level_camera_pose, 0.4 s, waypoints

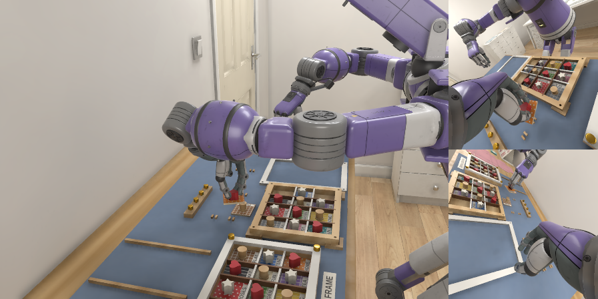R 187 426 1183, 0 100 0, -83 0 -55, 27, tips 15 26 125, 24 68 126, 6 68 126, -10 40 66. L 1 438 839, 6 100 -5, -75 1 -67, 15, tips 15 -31 124, 24 -61 126, 7 -61 125, -10 -43 56. Base. Camera 531, -2 37 93, 100 5 0
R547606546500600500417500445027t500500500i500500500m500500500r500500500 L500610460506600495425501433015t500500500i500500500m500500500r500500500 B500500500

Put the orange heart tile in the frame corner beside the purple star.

R547607546500600500417500445027 L521610468502599488400502499000t502486496i499508498m500506498
